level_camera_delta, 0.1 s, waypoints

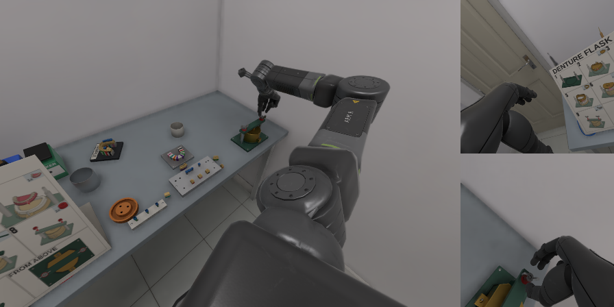R 188 424 699, 0 100 -1, 63 1 78, 30, tips 15 24 124, 24 68 126, 6 69 125, -10 40 66, -21 39 59. L -491 253 -215, -30 94 17, 81 34 -47, 96, tips 15 12 123, 21 -106 124, 4 -106 125, -13 -107 122, -28 -104 102. Base. Head -60 43. Camera 1319, 6 71 70, 100 -9 0

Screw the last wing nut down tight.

R499516500500503500492t500504500i500494500m500495500r500500500l500501499 L500500500500500499500 B500500500
